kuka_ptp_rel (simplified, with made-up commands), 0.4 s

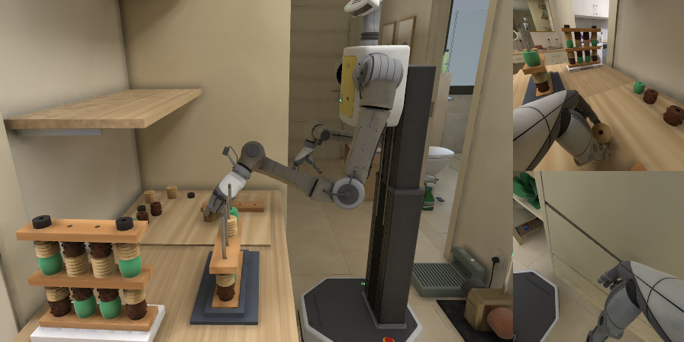R joints -34 17 -26 140 -3 -89 20, 223 -247 842, -38 0 -93, 93 2 -38, 104, tips 9 -10 133, 25 112 135, 7 113 135, -11 113 131. L joints 9 12 -15 103 -25 -83 106, 621 322 926, 53 -15 -84, -22 -97 4, 21, tips 14 -24 134, 16 -77 136, 7 -47 80, -11 -44 71. Torso joints 857. Base. Camera 446 1361 1400, 2 -95 -31, -100 -2 -1

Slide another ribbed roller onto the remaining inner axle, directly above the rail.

L: PTP_REL {A1 0.03, A2 0.01, A3 -0.01, A4 -0.05, A5 0.02, A6 0.01, A7 0.01}
L: GRIP(4.3)
L: SET_thumb({thumb_x 0.2, thumb_y -16.6, thumb_z -7.3})
L: SET_index({index_x 2.7, index_y 14.6, index_z -7.2})
L: SET_middle({middle_x 0.0, middle_y -0.1, middle_z -4.9})
L: SET_ring({ring_x -0.1, ring_y 0.1, ring_z -2.9})
